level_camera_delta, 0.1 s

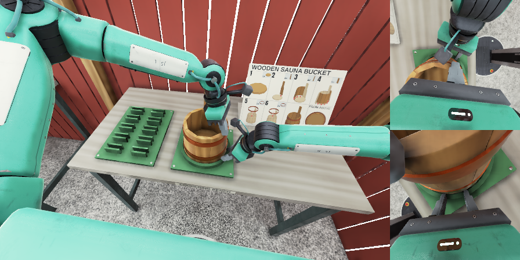R 135 542 356, -40 87 27, 57 1 82, 44. L 105 403 359, 31 94 -16, -37 -3 -93, 0. Base. Camera 1390, 0 74 67, 100 0 0

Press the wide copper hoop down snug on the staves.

R498500502500500501500 L500506500500500500500 B500500500
